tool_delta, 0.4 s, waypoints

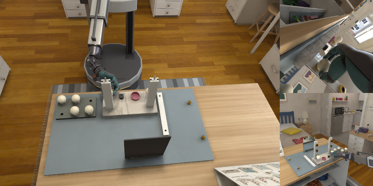R -123 884 595, 4 -6 -100, 99 12 3, 38, tips 14 16 122, 24 69 123, 6 70 122, -8 31 77, -18 32 69. Base. Camera 973, 4 83 56, 100 -5 0

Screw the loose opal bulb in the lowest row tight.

R497500501504505591485t503521495i498490498m499491497r500498494l501499493 B500500500
